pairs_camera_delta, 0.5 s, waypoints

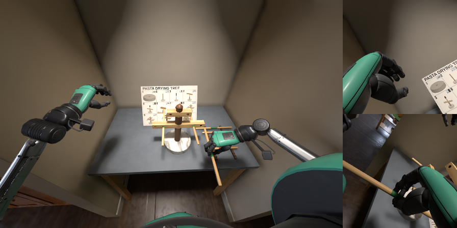R 187 179 528, -24 72 65, -97 -20 -14, 7, tips 15 36 124, 24 57 125, 6 59 125, -10 43 56, -22 42 51. L -267 -66 478, 20 -3 98, -4 100 4, 20, tips 15 -30 125, 21 -64 125, 4 -64 125, -12 -65 122, -28 -67 109. Base. Head -15 40. Camera 673, 1 -75 -67

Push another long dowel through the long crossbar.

R: position x=-8 y=-5 z=+5 rotation rx=+0.0 ry=-2.9 rz=-2.0 grip=-7 thumb thumb_x=+2 thumb_y=+10 thumb_z=-3 index index_x=-1 index_y=-6 index_z=-2 middle middle_x=+0 middle_y=-3 middle_z=-2 ring ring_x=+0 ring_y=+0 ring_z=+0 little little_x=+0 little_y=+0 little_z=+0 | L: position x=+0 y=+0 z=+1 grip=+1 thumb thumb_x=+0 thumb_y=+1 thumb_z=+0 index index_x=+0 index_y=-1 index_z=+0 middle middle_x=+0 middle_y=+0 middle_z=+0 little little_x=+0 little_y=+0 little_z=+0 | base forward=+0 left=+0 turn_left=+0.0
